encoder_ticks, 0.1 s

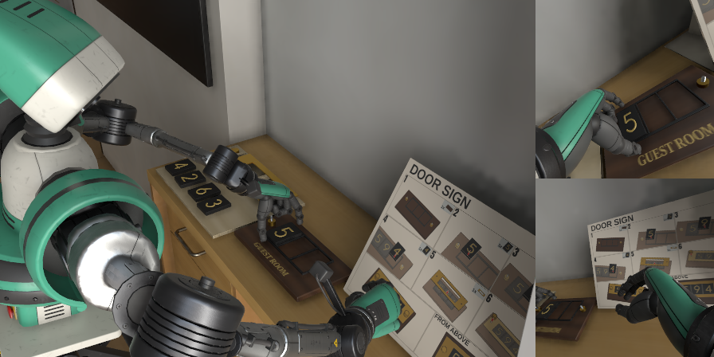R joints 13 108 -43 120 63 20 79, 454 -300 931, 26 76 -59, 97 -20 16, 13, tips 15 33 125, 24 61 125, 6 61 125, -10 40 66, -21 39 60. L joints 66 40 -79 116 26 -74 80, 498 45 851, 7 -12 -99, -100 0 -7, 56, tips 15 1 125, 15 -95 125, 7 -44 69, -10 -41 61, -22 -40 55. Torso joints 242. Base. Camera -96 -971 1701, 41 75 -52, 86 -51 -4
2198,3272,1557,3412,2763,2275,2944,13,15,33,125,24,61,125,6,61,125,-10,40,66,-21,39,60,2801,2509,1151,3365,2349,1201,2958,56,15,1,125,15,-95,125,7,-44,69,-10,-41,61,-22,-40,55,242,0,0,2048

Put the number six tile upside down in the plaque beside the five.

2198,3272,1556,3412,2764,2275,2944,13,15,33,125,24,61,125,6,61,126,-10,40,66,-21,39,60,2808,2511,1158,3372,2359,1193,2954,54,15,-1,124,15,-92,126,7,-44,73,-10,-40,66,-21,-39,59,242,0,0,2048
